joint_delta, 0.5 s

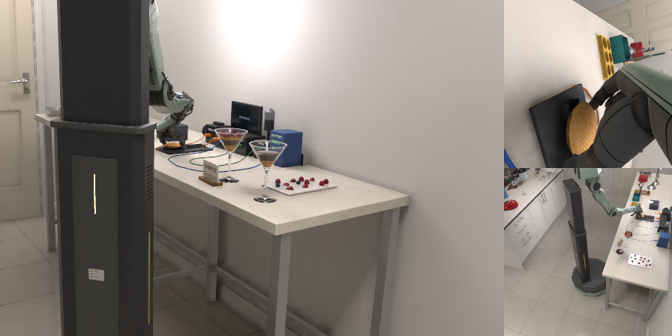R joints -2 24 61 36 -48 -98, 756 109 34, 53 -15 -84, 28 96 1, 55, tips 20 5 149, 19 106 150, 8 53 89, -13 48 79. Torso joints 825. Base. Camera -1435 -651 478, 96 18 -23, 19 -98 5

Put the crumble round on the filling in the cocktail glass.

R500494542483471527497t500502500i501498500m500500495r500501496 B500500500
